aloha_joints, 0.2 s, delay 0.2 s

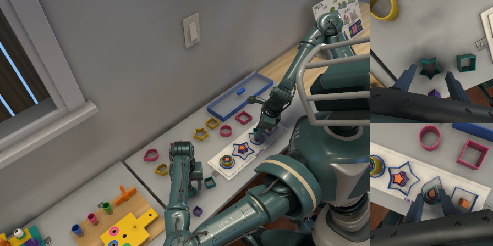R joints 126 23 -116 134 -89 55 74, 323 -36 64, 24 16 -96, 55 -83 0, 35. L joints 79 81 -75 126 91 -94 3, 342 332 41, 0 0 -100, -68 -73 1, 65. Torso joints 263. Base. Camera -140 649 963, 57 -40 -71, -66 -75 -10
[1.375, 1.409, -1.317, 2.206, 1.587, -1.638, 0.047, 0.59, 2.203, 0.403, -2.033, 2.337, -1.561, 0.960, 1.294, 0.32, 0.263, 0.000, 0.000, 0.000]

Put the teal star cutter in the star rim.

[1.338, 1.413, -1.338, 2.209, 1.548, -1.593, 0.044, 0.42, 2.148, 0.377, -2.077, 2.341, -1.668, 0.937, 1.359, 0.28, 0.263, 0.000, 0.000, 0.000]
